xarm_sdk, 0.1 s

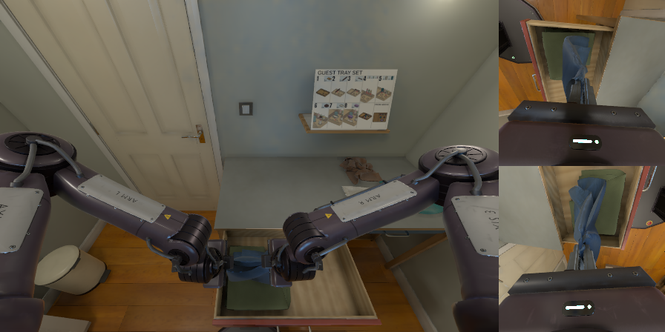R 322 -63 1052, 30 18 -94, -95 -1 -31, 6. L 321 74 1051, 31 -17 -93, 95 1 31, 4. Base. Head 0 43. Camera 139 0 1646, 73 0 -68, 0 -100 0
right.set_servo_cartesian([321.9, -63.2, 1052.1, -161.8, 9.8, -86.2])
right.set_gripper_position(47)
left.set_servo_cartesian([320.8, 74.3, 1050.6, 161.5, 9.7, 87.3])
left.set_gripper_position(32)
base.move(0.0, 0.0, 0.0)
head.move(0.1, 43.0)

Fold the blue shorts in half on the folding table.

right.set_servo_cartesian([322.3, -63.2, 1052.7, -161.8, 9.8, -86.2])
right.set_gripper_position(54)
left.set_servo_cartesian([321.0, 74.4, 1050.9, 161.5, 9.7, 87.3])
left.set_gripper_position(43)
